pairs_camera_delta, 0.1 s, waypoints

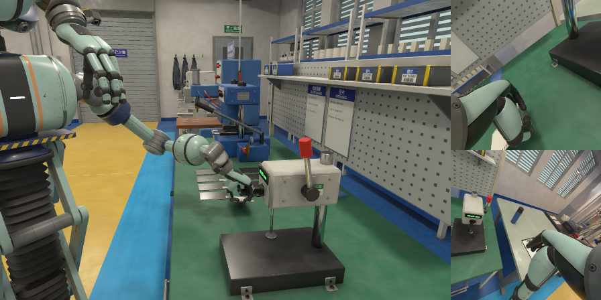R -243 -106 553, -1 96 27, 81 17 -57, 96, tips 15 -12 123, 21 106 124, 4 106 125, -13 107 122. L 59 196 1047, -1 96 27, -99 3 -15, 5, tips 19 -32 106, 18 -61 109, 6 -44 71, -10 -40 63. Camera 538, 1 -96 -27

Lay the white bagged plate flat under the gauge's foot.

R: position x=+0 y=-1 z=+1 | L: position x=+0 y=-2 z=+0 rotation rx=+0.3 ry=+0.1 rz=-0.2 grip=-5 thumb thumb_x=-1 thumb_y=-3 thumb_z=-2 index index_x=+1 index_y=+5 index_z=-3 middle middle_x=+0 middle_y=+0 middle_z=+0 ring ring_x=+0 ring_y=+0 ring_z=+0
